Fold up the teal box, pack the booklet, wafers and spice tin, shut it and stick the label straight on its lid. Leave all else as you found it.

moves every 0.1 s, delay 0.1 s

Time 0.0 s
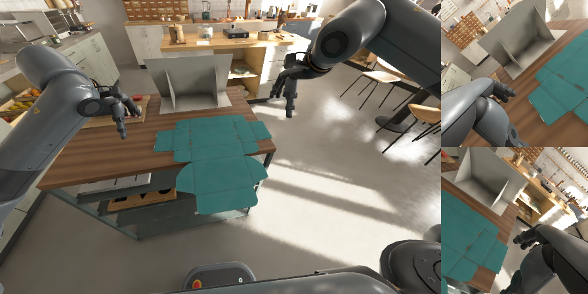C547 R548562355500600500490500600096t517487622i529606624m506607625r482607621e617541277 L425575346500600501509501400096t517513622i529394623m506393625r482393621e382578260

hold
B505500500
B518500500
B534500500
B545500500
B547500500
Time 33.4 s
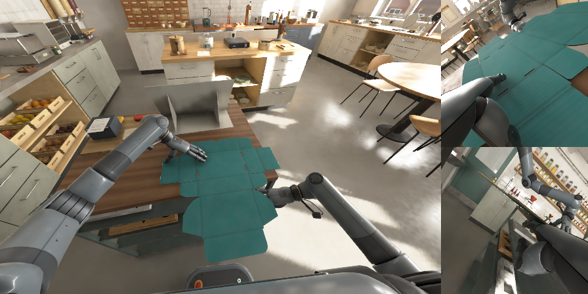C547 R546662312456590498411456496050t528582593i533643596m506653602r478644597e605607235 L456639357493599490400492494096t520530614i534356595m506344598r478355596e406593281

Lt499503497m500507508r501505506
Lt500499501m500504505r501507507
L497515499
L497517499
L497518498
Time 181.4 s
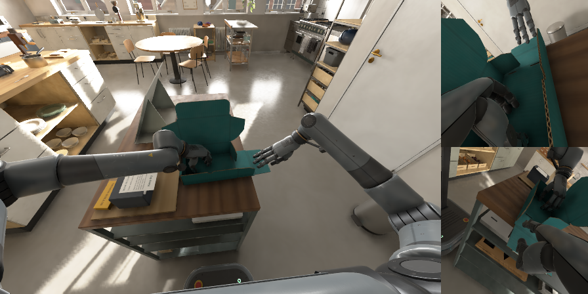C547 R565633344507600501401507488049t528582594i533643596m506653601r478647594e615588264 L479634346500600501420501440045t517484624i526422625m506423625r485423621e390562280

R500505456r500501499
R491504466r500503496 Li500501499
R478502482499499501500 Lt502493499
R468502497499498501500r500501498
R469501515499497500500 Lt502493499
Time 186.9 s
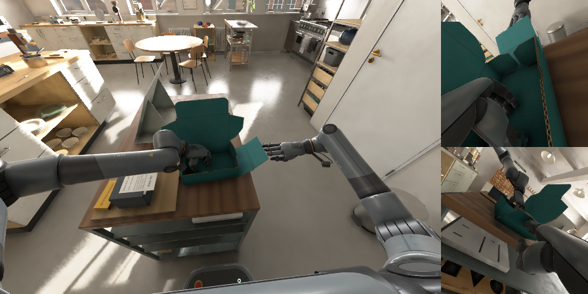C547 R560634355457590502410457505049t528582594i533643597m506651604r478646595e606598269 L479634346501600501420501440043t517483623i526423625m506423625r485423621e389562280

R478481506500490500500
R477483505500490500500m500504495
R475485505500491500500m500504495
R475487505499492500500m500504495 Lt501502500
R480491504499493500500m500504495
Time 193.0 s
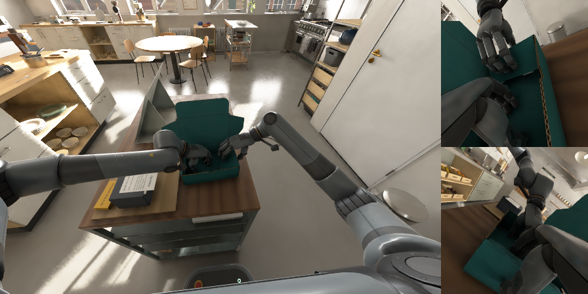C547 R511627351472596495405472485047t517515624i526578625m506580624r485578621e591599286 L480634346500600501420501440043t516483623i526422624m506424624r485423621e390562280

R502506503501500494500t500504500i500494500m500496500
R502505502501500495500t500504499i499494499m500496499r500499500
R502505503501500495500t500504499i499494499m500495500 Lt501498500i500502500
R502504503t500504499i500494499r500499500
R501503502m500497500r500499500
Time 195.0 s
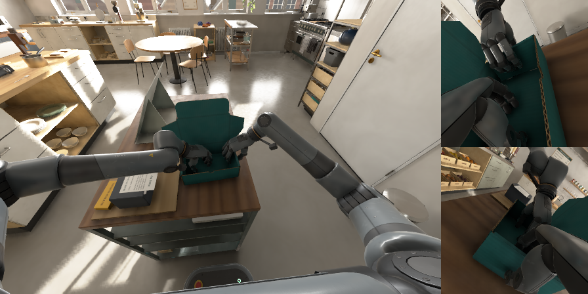C547 R514630352486599498402486484019t517531622i525566625m506567625r485570620e593596288 L480634346501600501420501440043t516482623i526422624m506424624r485423621e390562280

Rt501513496i499486496r500499500
Rt501514495m500492497r500499500
Rt502515495i499485495r500499500
Rr500498500
Rt502516495i499484495m500491497
Rt502517494i499483495r500498500
Rt502518493i499483494r500498500 Lt501497500
R504503503t502519493i499482494m500490497r500498500
Rt502520493r500497500
Rt503521492i499481493m500490496
hold
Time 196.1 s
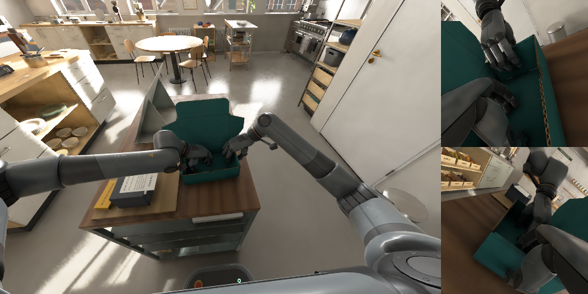C547 R514629352486599498402485484018t517532622i525565625m506566625r486567621e593596288 L480634346501600501420501440043t516482623i526422624m506424624r485423621e390562280

Rt503523491i498480493m500489496r500496499
hold
Rt503524490i498479492
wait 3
R504502503
hold
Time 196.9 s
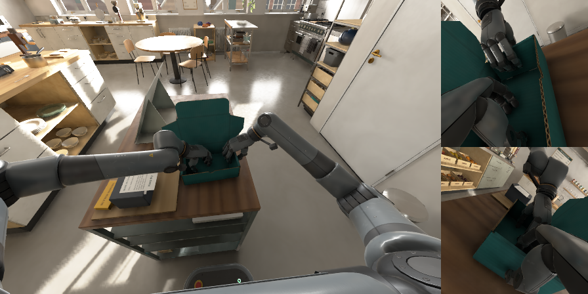C547 R514629352486599498402485484017t517532622i525565625m506566624r486566621e593596288 L480634346501600501420501440043t516482623i526422624m506424624r485423621e390562280

hold
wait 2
R504501503499500500500
R504501503499500501500
R504501503499500503500
R504500503499500504500
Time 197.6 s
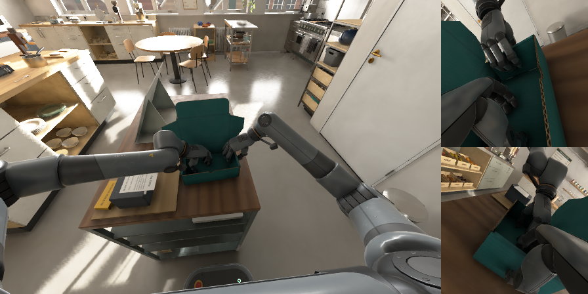C547 R515629352484599497403484484016t517533622i525564624m506565624r486566621e593597287 L480634346501600501420501440043t516483623i526422624m506424624r485423621e390562280

R504500503499500504500
R503499503499500504500t504525489i498479492m500488496r500496499
R502499503499500504500
hold
R500498502500500502500t503523490i499484494m500493498
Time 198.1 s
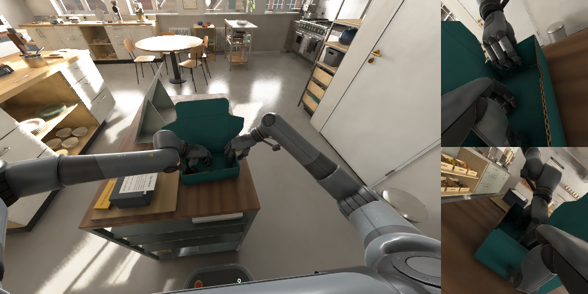C547 R515630352477597496404477484004t517537621i524557623m506558623r486561619e593598286 L480634346501600501420501440043t516483623i526422624m506425624r485423621e390562280

hold
Rt504524490i499483493m500492497r500499500
Rt504526489i499482492m500491496
Lt501497501m500499501
hold
R499498502
R499496502 Lt501498500i500501500
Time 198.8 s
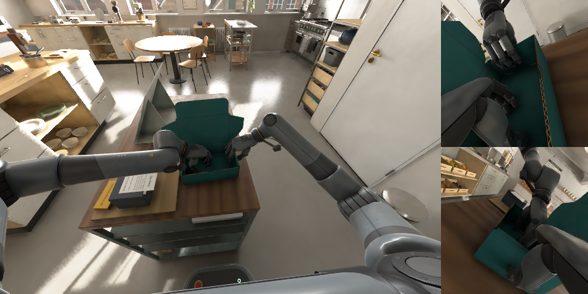C547 R515629352476597496404476484004t517537622i524557624m506558624r486561620e593598285 L479634346500600501420501440043t516483623i526423624m506425624r485423621e390562280

L497516498m500498500
hold
Lt500498501
hold
Rt503522491i499484494m500492497r500499500 Lt501496500i500502500m500499500
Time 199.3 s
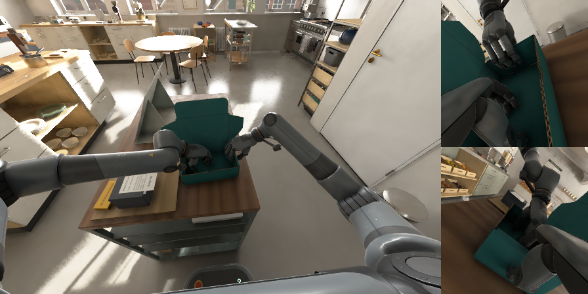C547 R515629352476597496404476484004t517537622i524557624m506558624r486561620e592598286 L479634346500600501420501440043t516483623i526423624m506424624r485423621e389562280

R499500502500500499500t503517494i499487496m500494498 L497516498
R499501502500500498500t502513496i499490497m500495499r500500501
R499503502500500497500t502510497i500492497m500496499
R499505501500500496500t501509497i500494497m500497498 Lt501495500
R499507501500500495500t501508498i500495498m500498499 Li500503500m500501500
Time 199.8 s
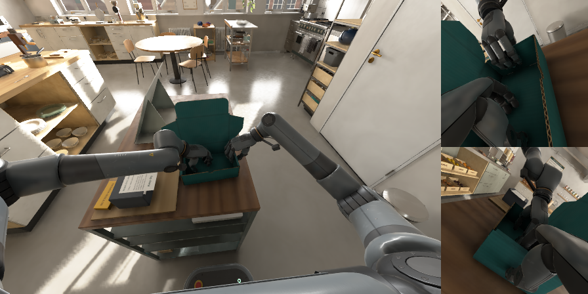C547 R515629352480598497403480484005t517535623i524556624m506557624r486561621e592597287 L479634346500600501420500440043t516483623i526422624m506424624r485423621e390562281

R499509501500500495500t501507498
R499511501500500496500t501506498
R499513501500500496500i500495499
R499513501500500495500t500505499 L498515498
R499511501500500495500i500496499m500498499
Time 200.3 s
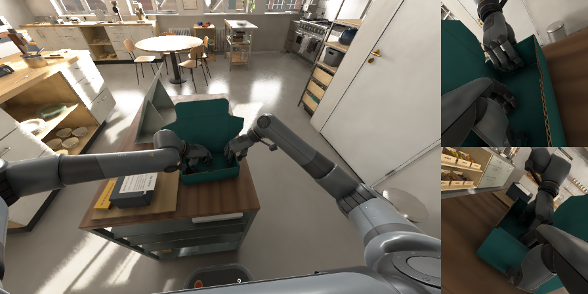C547 R515633352489599498402489484006t516535623i524556625m506557624r486561621e592597288 L479634346500600501420500440043t516483623i526422624m506425624r485423621e390562281

R499510501500500497500 Lt501496500
R499508501500500498500
Rt501506498
hold
Rm500499500 Lt501497500
R500505501
R500501502
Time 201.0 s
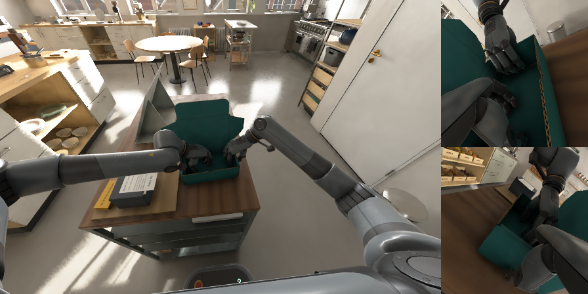C547 R514634352491600499402491484006t516534623i524556625m506557624r486561621e591597288 L479634346500600501420500440043t516483623i526422624m506425624r485423621e390562281

hold
R499502502500500500500
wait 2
R500501502t501507499m500498499
hold
Ri500495498
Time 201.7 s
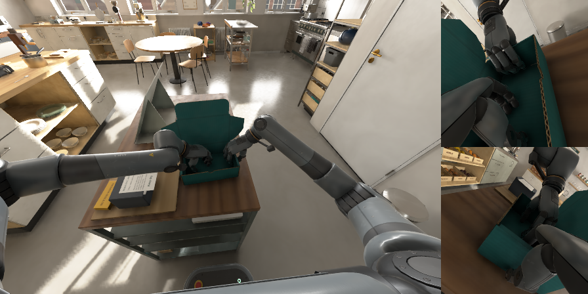C547 R514633352491600499402491484007t516534624i524557625m506557625r486561621e592596288 L480634346500600501420501440043t516483623i526422624m506425624r485423621e390562280

Rm500497499
Rt501505499i500497499m500498499
Rt500501500i500499500m500499500
Rt500499500i500501500m500501500r500501500
Rt500498500i500501500m500502500r500502500
Rt500498500i500502500m500503500r500503500
Rt500497500i500503500m500503500r500503500
Rt500494500i501509500m500507500r499507500
Rt500488500i501514500m500512500r499511500
Rt501484500i502517500m500514500r499515500
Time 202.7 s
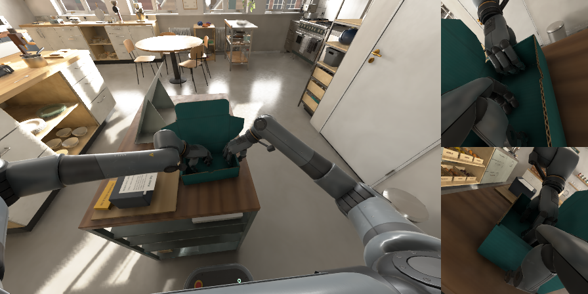C547 R514633352491600499402491484019t516528624i525564625m506564625r486567621e592596288 L480634346500600501420501440043t516483623i526422624m506425624r485423621e390562280

Rt501482500i502517500m500517500r499516500
Ri501513500m500514500r499513500
Rt500493500r499506500
Rr500501500
hold
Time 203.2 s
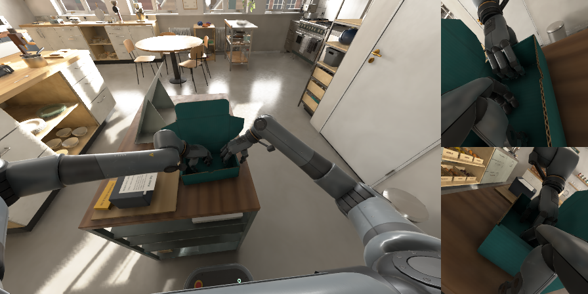C547 R514633352491600499402491484060t517509624i527585625m506585625r484586621e592596288 L480634346500600501420501440043t516483623i526422624m506425624r485423621e390562280

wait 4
R500503502
hold
R500503501
hold
hold
R500502502499500500500
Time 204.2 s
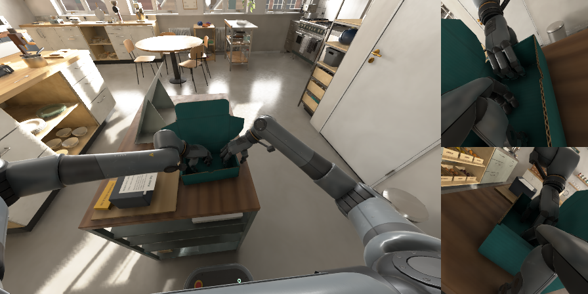C547 R515634352491600499402491484060t517508624i527585625m506585625r484585621e592597288 L480634346500600501420501440043t516483623i526422624m506425624r485423621e390562280

R500500502
R500496501
R500486501
R500474502499500501500
R502465503
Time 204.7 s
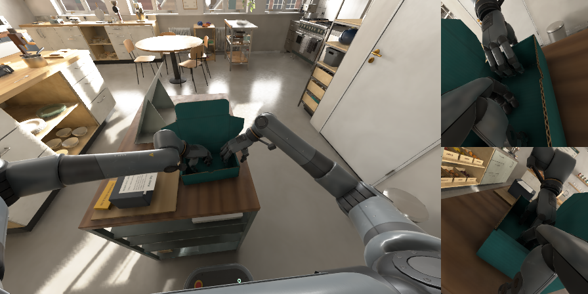C547 R515628352491600498402491484060t517508624i527585625m506585625r484585621e592595289 L480634346500600501420501440043t516483623i526422624m506425624r485423621e390562280

R504460503
R512463505500503499500
R525473507500506498500
R537484509499508497500
R544492510499509496500
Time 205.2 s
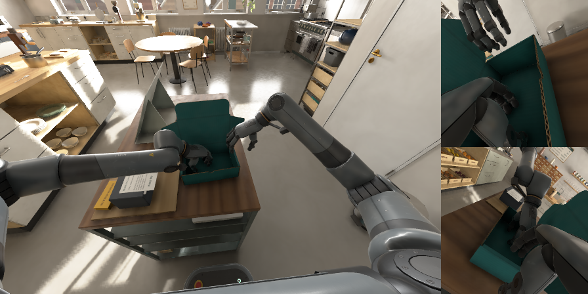C547 R525611354493600499401493491060t517508624i527585625m506585625r484585621e598588289 L480634346500600501420501440043t516483623i526422624m506425624r485423621e390562280

R547497511500509496500
R548499512500509496500
R549500513499510497500
R549501514499510498500
R542502512500509498500
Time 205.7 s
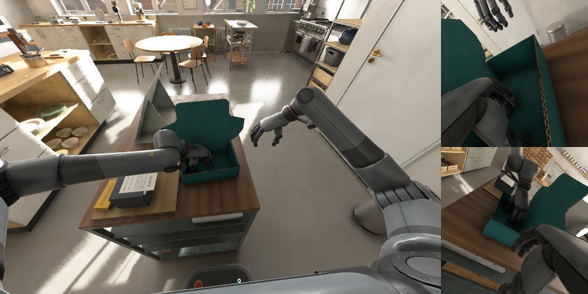C547 R551609359498600499400498509060t517508624i527585625m506585625r484585621e607584282 L480634346500600501420501440043t516483623i526422624m506425624r485423621e390562280

R531502510500507498500
R519501507500504498500
hold
hold
R499501502
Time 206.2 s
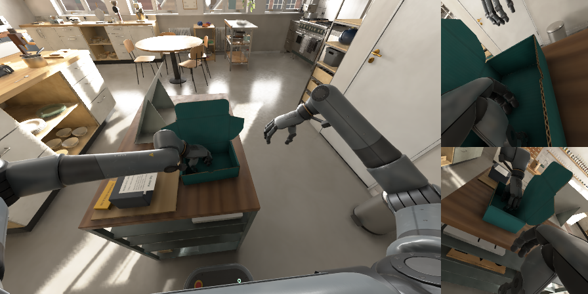C547 R560609362500600500401500516060t517508624i527585625m506585625r484585621e610582280 L480634346500600501420501440043t516483623i526422624m506425624r485423621e390562280

hold
Rt502501501i500502500m500505500r500505500
Rt503494501i500505500
Rt503489499m500505500r500505500
Rt503489499i500505500m500505500r500505500
Rt502489498i500505499m500505500r500505500
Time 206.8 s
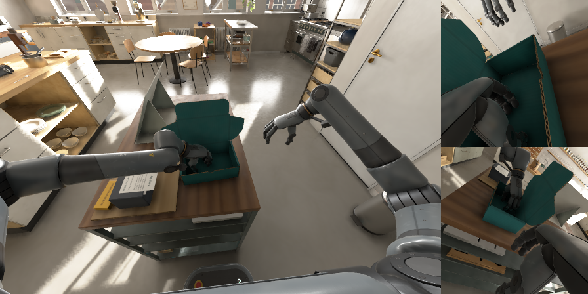C547 R560609362500600500401501516075t520500624i527590625m506591625r483591621e610582280 L480634346500600501420501440043t516483623i526422624m506425624r485423621e390562280

Rt502492499i500505500m500505500r500505500
Rt501493499i500505499m500505500r500505499
Rt500494499i500505499m500505500r500505499
Rt499494499i500505499m500505500r500505499
Rt499494498i500505499m500505499r500505499
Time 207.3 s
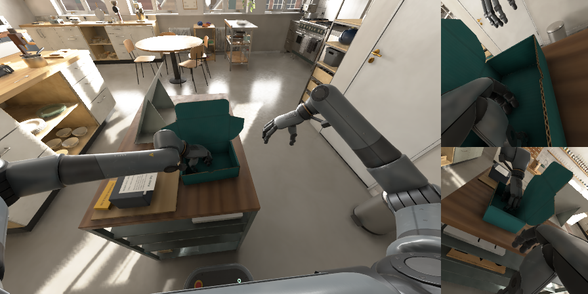C547 R560609362500600500401501516092t522489622i528597624m506598625r483599620e610582280 L480634346500600501420501440043t516483623i526422624m506425624r485423621e390562280

Rt499493498i500505499m500505500r500505499
Rt499492497i500505499m500505500r500505499
Ri500505499m500505500r500505499
R500501504500501500500t499488493i501514495m500515496r499514495
R499500506500503501500i501514494m500515496r499514495
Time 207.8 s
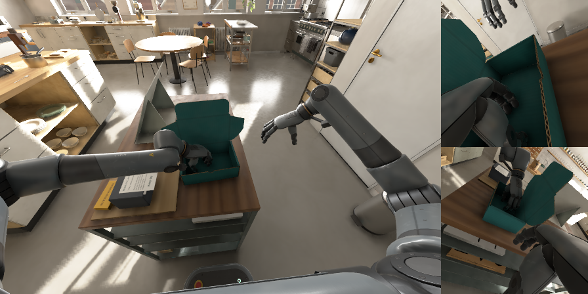C547 R560609362500600500401500516096t520478619i529605622m506607624r482607619e610582280 L480634346500600501420501440043t516483623i526422624m506425624r485423621e390562280

R497499514500504501500i501514494m500515495r499514494
R495499524500504500500i501512493m500514494r499513493
R490500532i501510494m500514493r499513492
R484501536500499500500m500514492r499511492
R479502533500496500500i501505496m500510494r499508494
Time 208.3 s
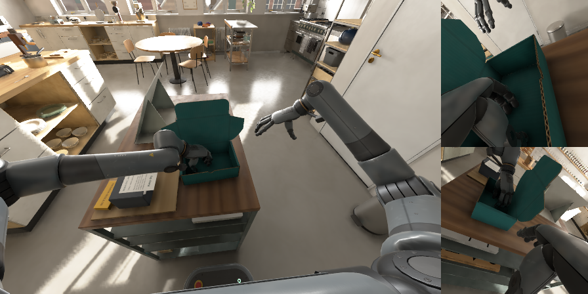C547 R557608372499600500402500521096t519469613i531626613m506632615r480630608e602581290 L479634346500600501420501440043t516483623i526422624m506425624r485423621e390562280

R474502525500495500500i501505496m500507496r499505496
R475502515500495499500i501505495m500505497r500503498
R480502508500496499500m500505497r500503499
R488501504t500499500i501505496m500504498r500502499
Rm500504498r500503498
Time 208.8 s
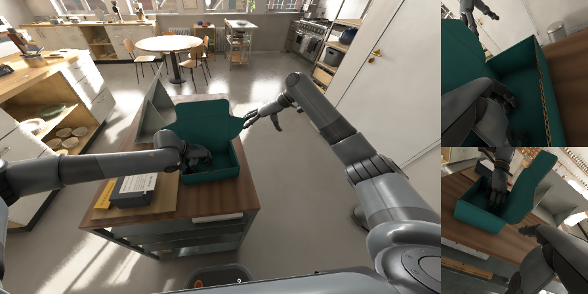C547 R545609381500600499401500513096t520469613i532631609m506644608r479638602e593579299 L480634346500600501420501440043t516483623i526422624m506425624r485423621e390562280

Ri501505496m500504498r500504497
Ri501505495m500504497
Ri501505495m500504496r500503497
R499502500500498501500i501504495m500504496r500502498
R497502497500496501500i501504495
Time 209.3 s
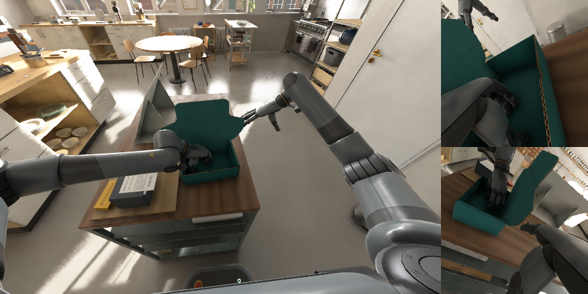C547 R545609381500600499401500513096t520470614i533638602m506650604r478643598e593580299 L480634346500600501420501440043t516483623i526422624m506425624r485423621e390562280

R495501492500494500500i501504494m500502498
R493500487500491500500i500503496
R493500484500489500500i500503496
R493500481499489500500
R490500480499490500500i500501499
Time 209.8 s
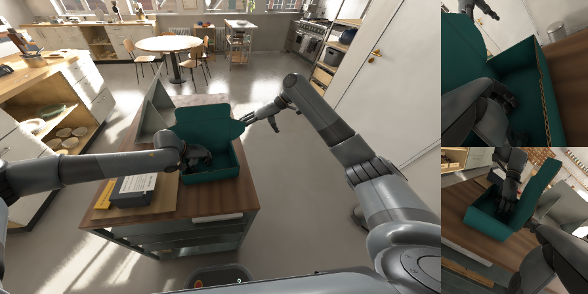C547 R543608374500600500400500498096t520470614i533642597m506653601r478644597e594581297 L480634346500600500420501440043t516483623i526422624m506425624r485423621e390562280

R486500479499491500500i500500501
R482501478499492500500i500498503e506503493
R479501476499494500500
R476504477500495499500i500502498
R474505480i501506493 L496514501
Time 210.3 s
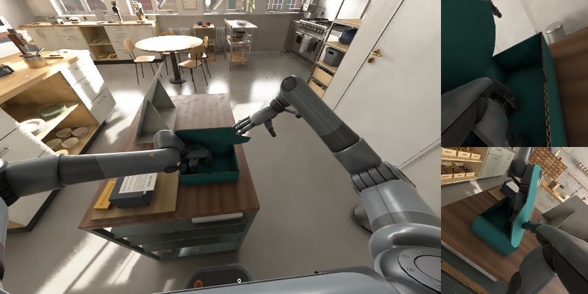C547 R536606363498600500401498489096t520470614i533637603m506653601r478644597e597583293 L479634345500600500420500440043t515486623i526426623m506425623r485423621e389562281

R470509484 Lt502493500i500499501m500499501
R467513492i501511490 L500513501
R499502503500500500500i502515488 L499502503t502492500 B500500500
Ri502515491 L500502503
hold
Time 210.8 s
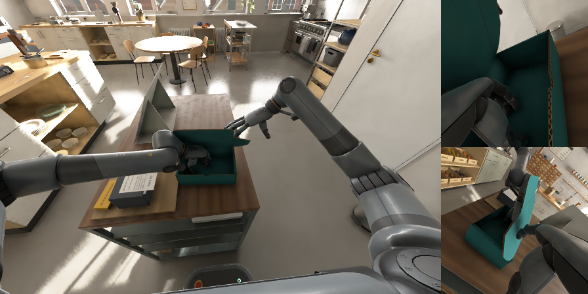C547 R533604360492600499401492491096t520470614i531624611m506653601r478644597e599584291 L479633345500600500420500440038t517481623i526427624m506425624r485423621e390561280

hold
hold
hold
Ri501506497 Lt500501500i500498500
L500506500t500502500m500498500
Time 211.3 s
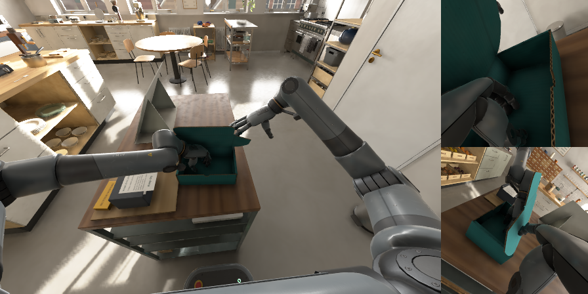C547 R532604360496600500401496491096t520470614i531624611m506653601r478644597e598583292 L479634345500600500420500440037t517479623i526426624m506425624r485423621e389561279

L500508500
L499511500t500502501
R500502501 L499513500t500503501
Ri500504498 Li500497501
hold
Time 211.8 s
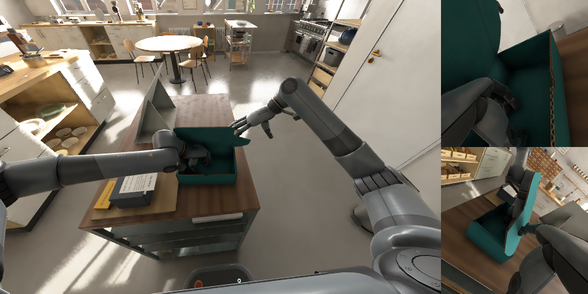C547 R532604361496600501400496491096t520470614i531623612m506653601r478644597e598583292 L479634346500600501420501440038t517480623i526427624m506424624r485423621e390562280

hold
L499514500
R501502503 L499515500
R501501504i500502499
R501500506
R501499507
R501499507
R501499507
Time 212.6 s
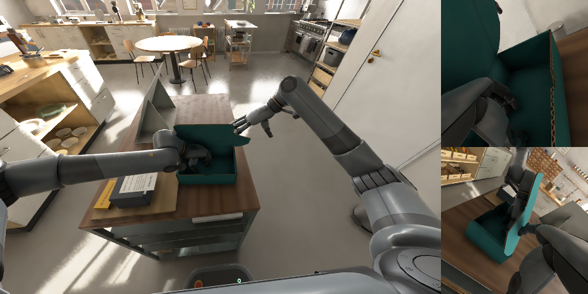C547 R532603362496600500401496491096t520470614i531623612m506653601r478644597e597583294 L479634346500600501420501440038t517480623i526427624m506424624r485424621e390562280

R501499508i500502499
R501499508
R501499508
R501499508
R501499508
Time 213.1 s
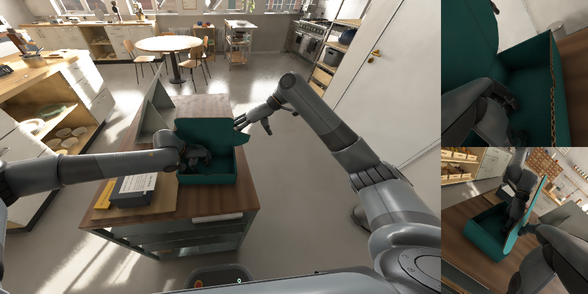C547 R532603364496600501401496490096t520470614i531623612m506653601r478644597e595582296 L479634346500600501420500440038t517480623i526427624m506424624r485424621e390562280

R501499507i500501500
R501500506
R501500505
hold
hold
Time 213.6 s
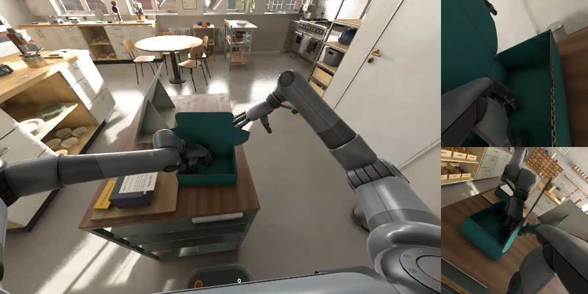C547 R532602366496600501401496490096t520470614i531623612m506653601r478644597e594581297 L479634346500600500420500440038t517480623i526427624m506424624r485423621e390562280

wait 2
R501500505
R501500506
R501500508
R501500508i500501500
R501500509i500500499
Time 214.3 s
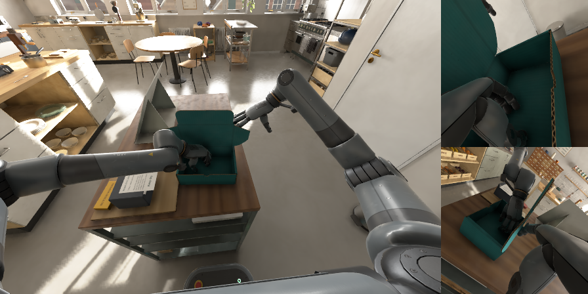C547 R532602368496600501401496489096t520470614i531623612m506653601r478644597e593581298 L479634346500600500420500440038t517481623i526428624m506424624r485423621e390562280

R501500509i500500499
R500502508i500499500
R499502508
R499502508
R499502508
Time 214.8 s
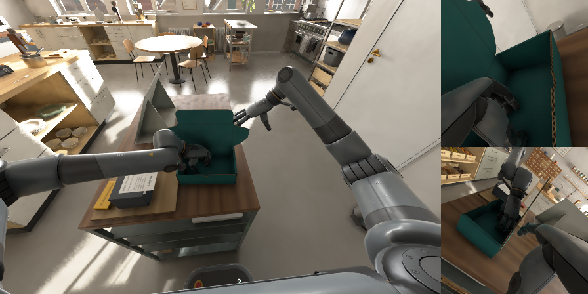C547 R532602371495600501401495490096t520470614i531623612m506653601r478644597e591580300 L479634346500600500420500440039t517481623i526428624m506424624r485423621e390562280

R500502508i500501500
R500502508
R500502508
R500502508
R499503508
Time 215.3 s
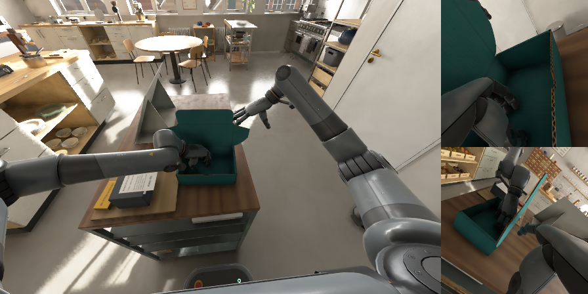C547 R532602374495600501401495490096t520470614i531624612m506653601r478644597e589579302 L479634346500600500420500440039t517481623i526428624m506424624r485423621e390562280

R499503508
R500502507
hold
R500502503
hold
